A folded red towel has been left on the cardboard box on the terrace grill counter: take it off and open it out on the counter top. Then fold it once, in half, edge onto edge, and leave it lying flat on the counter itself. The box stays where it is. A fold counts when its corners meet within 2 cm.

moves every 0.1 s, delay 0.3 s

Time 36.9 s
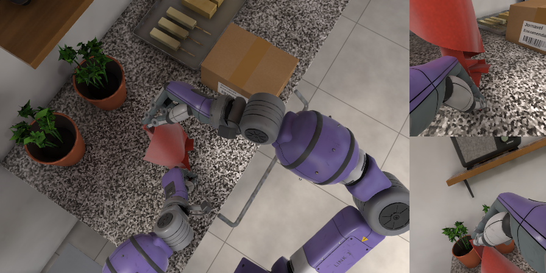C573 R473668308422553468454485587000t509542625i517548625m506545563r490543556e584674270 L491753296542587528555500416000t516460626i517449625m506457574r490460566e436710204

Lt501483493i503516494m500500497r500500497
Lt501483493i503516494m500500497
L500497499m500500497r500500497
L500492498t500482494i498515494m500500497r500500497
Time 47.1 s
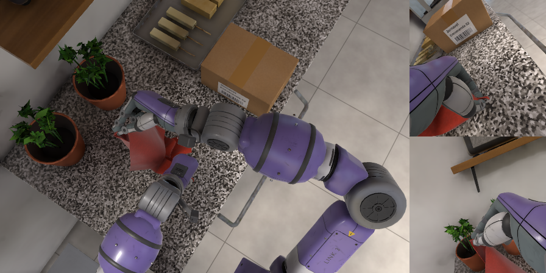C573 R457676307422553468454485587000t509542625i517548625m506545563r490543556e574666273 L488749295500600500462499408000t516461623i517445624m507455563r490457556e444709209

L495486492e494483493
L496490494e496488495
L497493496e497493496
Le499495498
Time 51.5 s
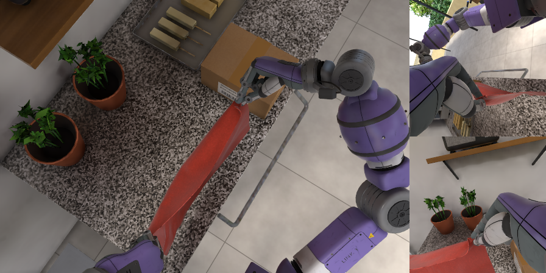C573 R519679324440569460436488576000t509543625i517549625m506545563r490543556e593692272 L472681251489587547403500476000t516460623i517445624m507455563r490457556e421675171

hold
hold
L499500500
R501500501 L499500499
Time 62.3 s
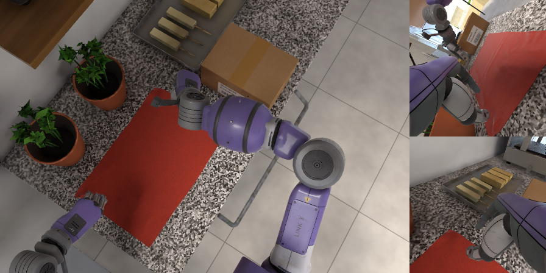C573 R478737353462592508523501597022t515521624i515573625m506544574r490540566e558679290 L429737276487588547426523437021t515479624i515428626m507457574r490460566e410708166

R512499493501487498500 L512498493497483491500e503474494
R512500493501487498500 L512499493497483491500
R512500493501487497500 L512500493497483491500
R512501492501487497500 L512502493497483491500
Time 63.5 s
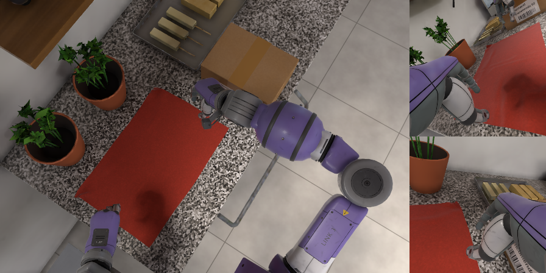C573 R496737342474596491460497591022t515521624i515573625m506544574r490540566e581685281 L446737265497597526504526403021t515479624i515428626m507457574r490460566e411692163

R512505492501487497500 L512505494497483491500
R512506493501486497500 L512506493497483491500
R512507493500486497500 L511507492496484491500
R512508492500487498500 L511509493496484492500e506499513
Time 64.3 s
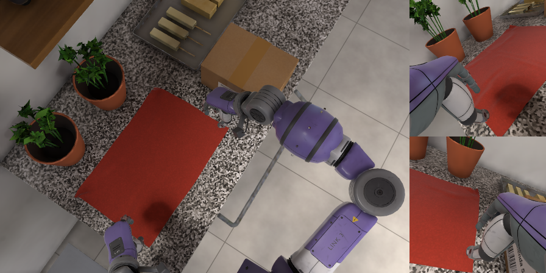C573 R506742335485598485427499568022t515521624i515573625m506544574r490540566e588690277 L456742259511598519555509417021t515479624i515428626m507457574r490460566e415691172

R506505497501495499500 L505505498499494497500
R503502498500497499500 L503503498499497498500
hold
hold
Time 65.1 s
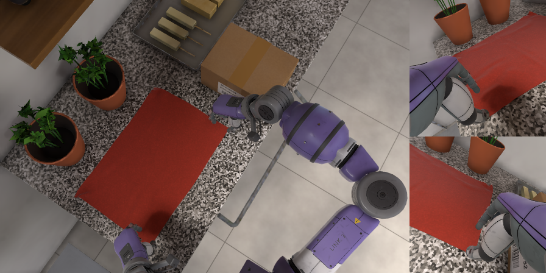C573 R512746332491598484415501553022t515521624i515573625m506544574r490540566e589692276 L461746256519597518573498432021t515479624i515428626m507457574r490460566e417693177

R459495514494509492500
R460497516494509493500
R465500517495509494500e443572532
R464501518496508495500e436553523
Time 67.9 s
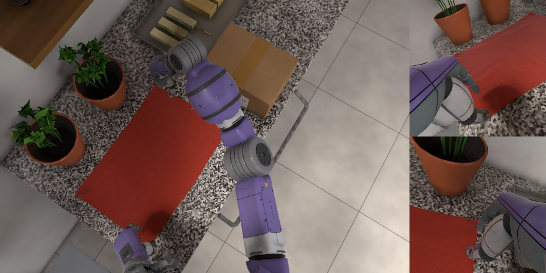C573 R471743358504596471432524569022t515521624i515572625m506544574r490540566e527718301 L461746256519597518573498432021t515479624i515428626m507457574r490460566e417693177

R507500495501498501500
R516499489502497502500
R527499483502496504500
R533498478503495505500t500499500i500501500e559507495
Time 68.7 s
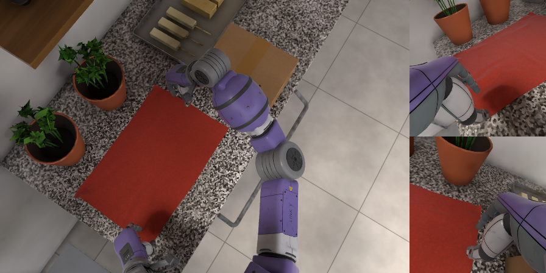C573 R484742350500597476426516565022t515521624i515573625m506544574r490540566e546723300 L461746256519597518573499432021t515479624i515428626m507457574r490460566e417693177

R532502476503494505500e549428465 L501501499498497501500
R538504477502495506500 L500502499499497501500
R533510480502496505500 L501505500499498501500t500501500i500499500
R524516486502498503500 L501510500499497501500
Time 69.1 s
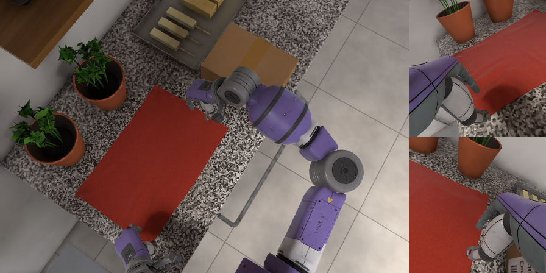C573 R498743339497598482419508558023t515520624i515573625m506544574r490540566e574706291 L461747256516597517576498435022t515480624i515427626m507457574r490460566e418692179

R515519492501499502500 L500513500499497501500
R507517497 L500511500
R503511499 L500507500
hold
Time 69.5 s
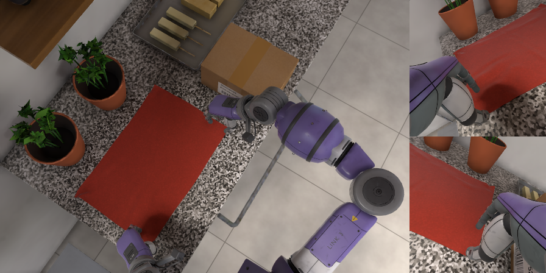C573 R510748332492599485416501554024t515520624i515573625m506544574r490540566e587691278 L462750256514598516579499439023t515480624i515426626m507457574r490460566e419692181

hold
R500500500
R500501500 L500501500
R500502500 L500502500
R500503500 L500502500
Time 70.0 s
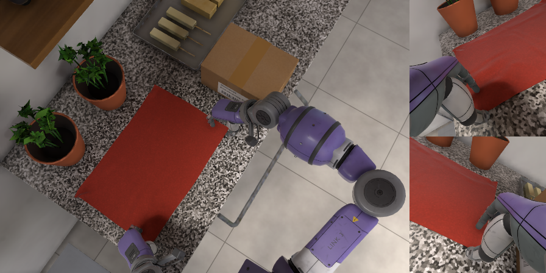C573 R511752331491598485416501554024t515520624i515573625m506544574r490540566e589691276 L462752256514598516579499439024t515480624i515426626m507457574r490460566e419694182

L501502500
R499502499 L501503500
R499503499
R500504500
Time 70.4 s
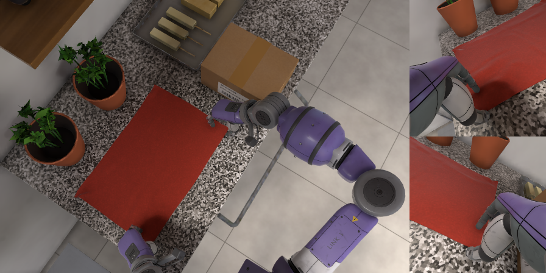C573 R511753331491598485416501554024t515520624i515573625m506544574r490540566e589691277 L462753256514598516579499439024t515480624i515426626m507457574r490460566e419694182

Rt500501500 Lt500499500i500502500
R500503500499499499500t500505500i499496500 Lt500495500i500506500
hold
Rt500505500i500496500 Lt500496500i500506500
Rt500504500i500495500 Lt500496500i500507499
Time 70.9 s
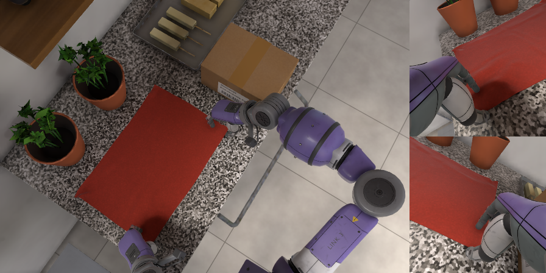C573 R511753331491599485416500554024t515520624i515573625m506544574r490540566e589691277 L462753256513598516579499439024t515480624i515426626m507457574r490460566e419695182

Rt500504500i500495500 L501502500i500508499
Rt500504500i500495500 Lt500496500
R501503499t500502500i500498500 L500502500t500499500i500502500
Rt500507498i501492498m500500499r500500499 Lt501493498i501506498m500500499r500500499
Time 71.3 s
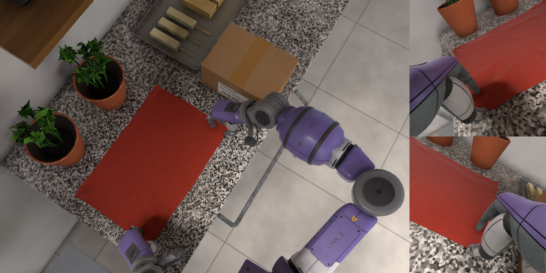C573 R511753331491598485415501553016t515525624i515570625m506544574r490540566e588691277 L462753256513598517579500439017t515475624i515429626m507457574r490460566e419695182

Rt501512497i502487497m500500497r500500497 Lt501487497i502512497m500500497r500500497
R500502500t501513496i502486496 Lt501486496i502513496
R500501500m500500497r500500497 L500502500i501508498m500500497r500500497
R500501500t500506499m500500497r500500497 Lt500497500i500502500m500500497r500500497
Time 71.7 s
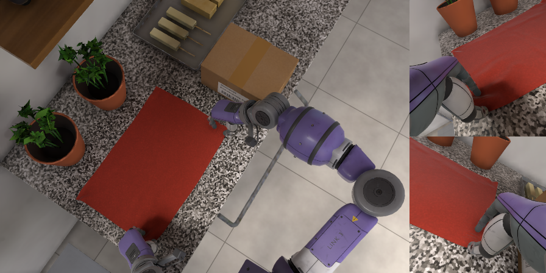C573 R511753331491598485415501553010t515530624i515565625m506544574r490540566e589691277 L462753256514598516579499439011t515472624i515436625m507457574r490460566e419695182

R500502500t500505499m500500497 L500501500t500502501i499498501m500500497
R500502500i500495499m500500497r500500497 L500502501t500501501i500500501m500500497r500500497
R500503500t500506499i501494499m500500497r500501497 Lt500498500i500503500m500500497r500499497
Rt500506498m500500497 Lt501496499i501504499m500500497
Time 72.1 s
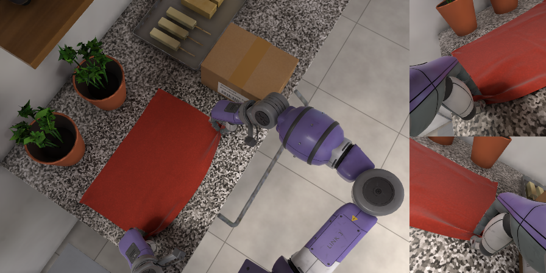C573 R511753331492598485415501553000t516539621i517555622m507544570r490540562e588691277 L462753256514598516579499439000t516461621i517445623m507457570r490460562e419695183

Rt500507498i501493498m500500497r500501498 Lt501494498i501506498m500500497r500499498
R500503500t500508498m500500497r500501498 L500502500t501492498i501508498r500499498
Lm500499498
Ri501492497m500501498r500501499 Lt501492498i501508497r500499499
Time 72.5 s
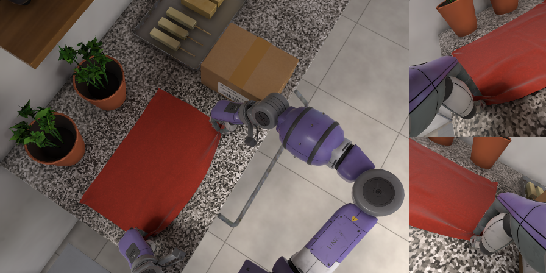C573 R511753331492598485415501553000t516540622i517555623m507544566r490541558e588691277 L462753256514598516579499439000t515462622i517445623m507457566r490459558e419695183

R500503500t500509497r500501499 Lt501490497i502509497r500499499
Lm500499499
hold
hold
R499496501500500499500 L500496501499501499500
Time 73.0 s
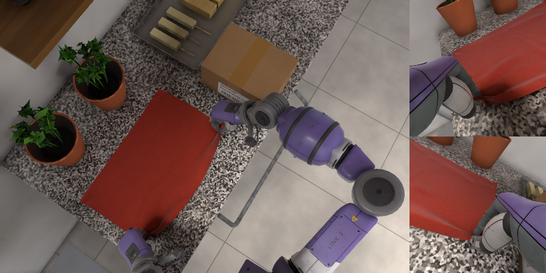C573 R511753331492598485415501553000t516540623i516555624m507545563r490543556e588691277 L462753256514598516579499439000t516461623i517446624m507455563r490457556e419695183

R497489502499500498500t500508497 L498489502499501498500
R493479504499501497500t500507498i501492498 L494479504499501497500t500493498i500507498
R489474505499501496500i501493498 L491474505499501496500t500497499i500503499
R485474508499501496500 L487474508499501495500t500498500i500501500m500500501r500500501
R481477511499500495500i501492497 L483477511499501495500m499501502r500501502
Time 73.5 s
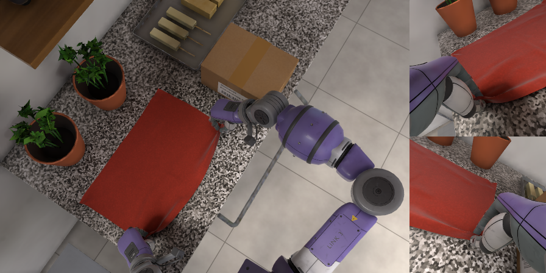C573 R510751331493598484415503553000t516540623i516555624m507545563r490543556e588691277 L461751256515598515579497438000t516461623i517446624m507455563r490457556e419694182

R477480513499500495500 L480481512499501495500m499501503e497495492
R477485514499500496500e469546530 L479485512499501495500t500497499i500502499r500501502
R480490514499500497500e459568532 L480489512499501496500i500503499m500500502
R482494513499501497500e451566525 L482494511499501496500
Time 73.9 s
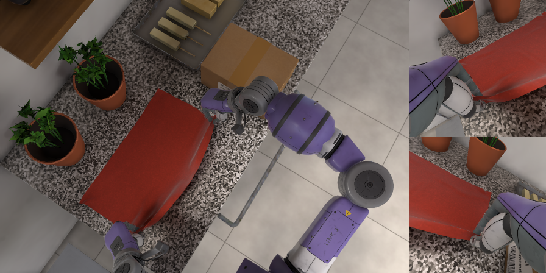C573 R504740334500598483416509554000t516540623i516555624m507545563r490543556e582693283 L456740259522597513577491437000t515462623i517446625m507455563r490457557e417692178

R481494511499501497500e450541518 L483496511499501497500r500500501
R477496512500501496500i501493498 L480497512499501496500
R474498515500500496500 L477499514499501496500
R471502516499500496500 L475503515499501496500
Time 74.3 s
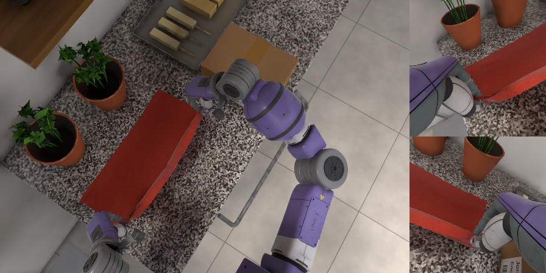C573 R496736340504598480417515554000t516540623i516555624m507545563r490543556e565717295 L448735264529595511575484436000t515461623i517446625m506456566r490458559e417692176

R472505516500500496500t500508497i501492497 L475507515499501496500
R473508515500500495500 L476510514499501495500
R475512515500500495500 L478513513499501495500
R477517514500501496500 L479517513499501496500
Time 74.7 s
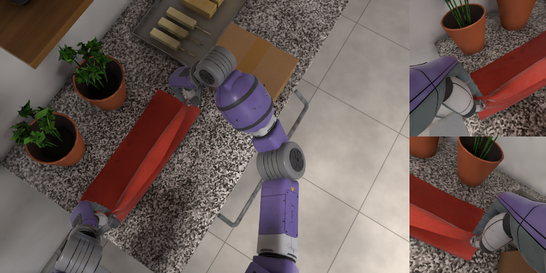C573 R485735346510597478419521555000t516539623i516554624m507545563r490543556e544722300 L439735270535593508573479435000t515462623i517446625m506456566r490458559e417695178

R479520513499501496500 L481521512499502496500
R484521511499501496500 L485522509499502495500
R487521508500501496500 L489521507499501495500e503512506
R492517505500501496500 L493516504499501497500e503507506
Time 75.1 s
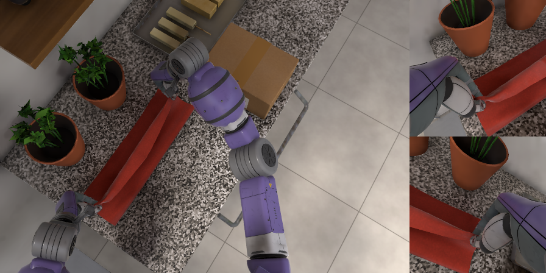C573 R474740352516596476421527555000t516539623i516554624m507545563r490543556e528719301 L429740276542591506570472435000t515462623i517446625m506456566r490458559e418701182

R496512503 L495512503500501498500
R498506501500500499500 L498506501500500499500
hold
L500500500
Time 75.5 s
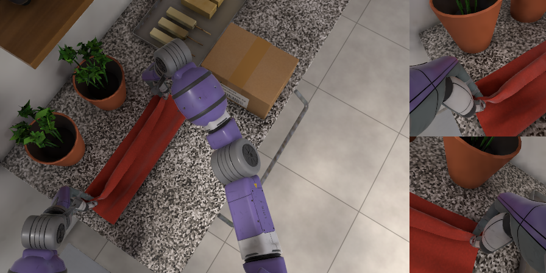C573 R469749356522594474424533555000t516539623i516554624m507545563r490543556e518717299 L424749279548588503566466433000t515462623i517446625m506456566r490458559e419707185

hold
Lm500500501
R500498500t500503499i500498499m500500502r500500502 L500499500t500502500i499497500m500500502r500501501
R500497501t499490501i499510501m500500504r500499505 L500497500t500511501i499488501m500499503r500501504
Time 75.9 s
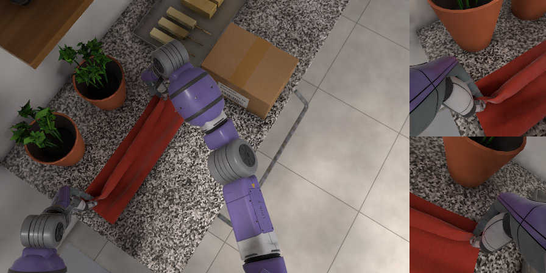C573 R468751356523594474424534555000t516539623i516554624m507545563r490543556e517717299 L423751279549587503566465433000t515462623i517446625m506456566r490458559e419708186

Rt500481501i499519501m500497508r500496507 Lt500518501i499481501m500501507r500501506
R500499500t500480501i499520501m499499506r500497507 Lt500517501i499482501r500501505
R501499499t500487500r500499506 L501499500
R502497499m500501505 L502497499m500500501
R502495499501500502500i500501500m500500504 L502495498501499502500
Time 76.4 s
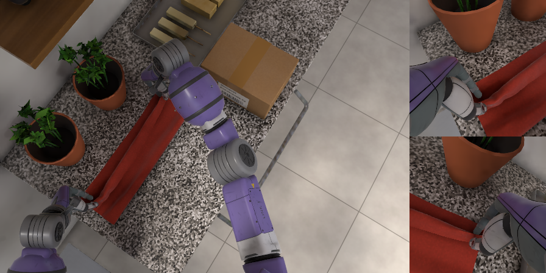C573 R468750356523594474424534555007t515532624i516563625m507544567r490541560e516716299 L423750279549587503566465433010t515471624i516436625m506456570r490459563e419707186

R502493498503500504500 L502493498503498504500
R504487497504500505500 L504486497505498505500
R506481496504501505500 L506480496505497506500
R507480496504501505500 L507480496505497506500
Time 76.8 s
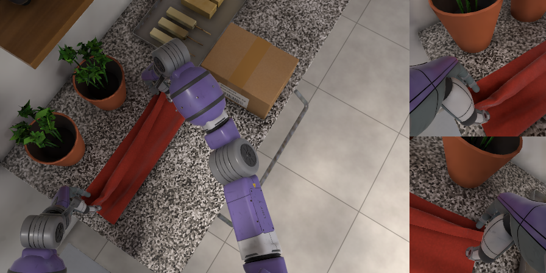C573 R469749356522594475424533556025t515519624i515575625m506543573r490540566e518717299 L424749279548588503567466434025t515481625i515425626m506457574r490460566e419707185

R506484496503500505500 L506484496504498505500
R503491498 L503491498502499503500
R501497499
R500500500500500500500
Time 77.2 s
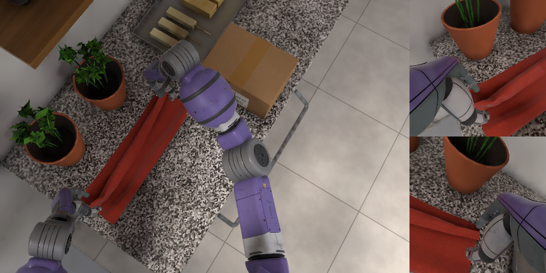C573 R471742355515597481422523558026t515518624i515575625m506543574r490540566e526720300 L426742278539591512572477434026t515481625i515425626m506457574r490460566e417702181

hold
L501500500
R500501500502500502500 L501501499502499503500e499496498
R501502500505499505500 L502502498503498506500
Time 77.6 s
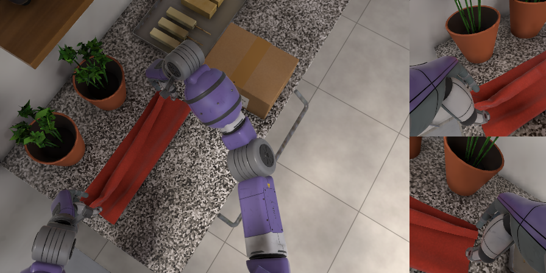C573 R472739354512598482421521558026t515518624i515575625m506543574r490540566e528720300 L426739277537592514573480435026t515481625i515425626m506457574r490460566e416701179

R503503499507499507500 L503503497505497508500
R503505499509499510500 L505504498506496511500
R503506499511498511500e538513496 L505505497507495512500
R503505498511498511500t500501500i500499500e538508495 L505505497507495512500t500499500i500501500
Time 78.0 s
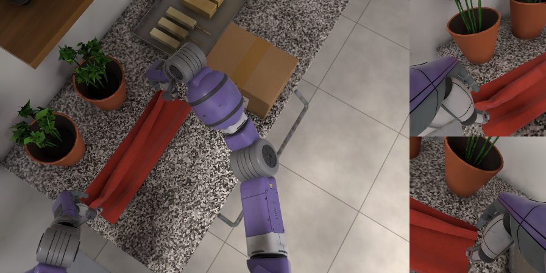C573 R472740354509599486420516558026t515518624i515575625m506543574r490540566e532723300 L427740277532593516575485435026t515481625i515425626m506457574r490460566e416700178

R503505498511498511500t500504500i500496500r500500499 L505505497507496513500
R503506499511498511500t500501500i500499500r500500499 L505505497507496513500e501496501
R503506499510498511500r499500500 L505506497507496512500
R503506499510498511500r500500501 L505506497507495512500
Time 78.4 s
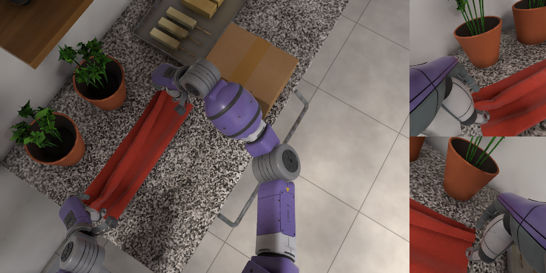C573 R472742354494600501418494557026t515519624i515575625m506543574r490540566e547728299 L428742276515595528580505440025t515481625i515425626m506457574r490460566e415699176

R502506498510498510500 L504505497507495512500
R502506499508499508500 L504504498506496510500
R501505499506499506500e515496494 L503504499504498507500
R501503499505499505500e510500495 L502503499503499505500
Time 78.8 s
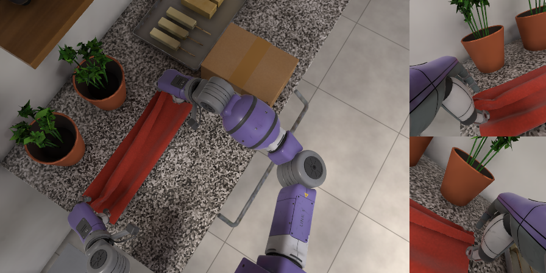C573 R473744354477596517419472552024t515520624i515574625m506543574r490540566e562728295 L429744275494592538581527447024t515481625i515425626m506457574r490460566e415699177

R501502500 L501501499502499503500
hold
hold
hold
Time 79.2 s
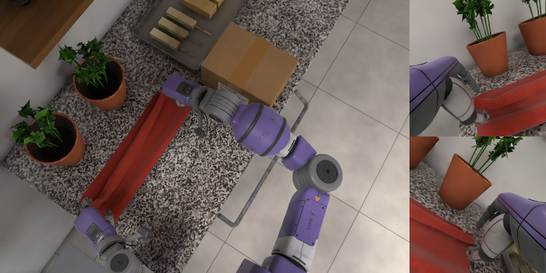C573 R473746354467591526422458547024t515520624i515574625m506543574r490540566e570726292 L430745275482588544579540453024t515481625i515425626m506457574r490460566e416700180

R496504504497500497500e491499505
R493507509494501494500e478506509
R490507512493501492500
R487508510493500490500
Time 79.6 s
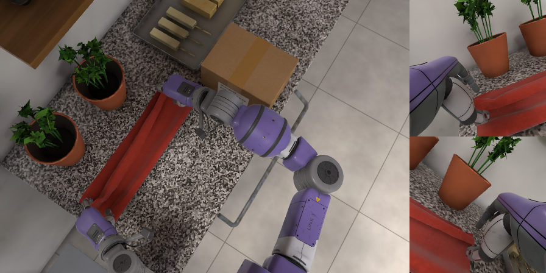C573 R473746354467590527422458547024t515520624i515574625m506543574r490540566e570727292 L430745275481587545578541454024t515481625i515425626m506457574r490460566e417700180

R488506507494500491500 L500501500
R492503505497500494500
R494502504499500497500
R495500503
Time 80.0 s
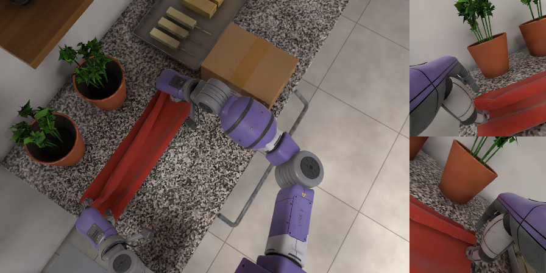C573 R469750358478596517418472551024t515520624i515574625m506543574r490540566e557731296 L430745275481587545578541454024t515481625i515425626m506457574r490460566e417700180

R496499502501500502500
R499497501503500505500
R500496500505500508500
R500495500506500509500
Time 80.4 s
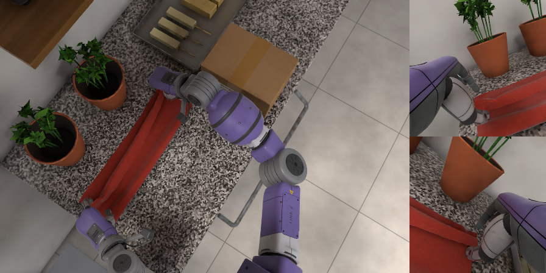C573 R466751360484598514417479552024t515520624i515574625m506543574r490540566e549733297 L430745275481587545578541454024t515481625i515425626m506457574r490460566e417700180

R499495500506500509500
R499494501506500510500
R499496501506499510500
R498497501506499508500
